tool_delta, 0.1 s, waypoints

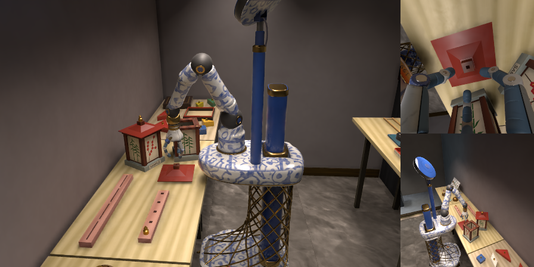R -159 793 1620, 0 100 0, -66 0 75, 54, tips 0 -35 146, 30 18 146, -30 17 146. Base. Camera 920, -1 39 92, 100 3 0

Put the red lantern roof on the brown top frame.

R500500536500501500499t500500500i500500500m500501500 B500501500
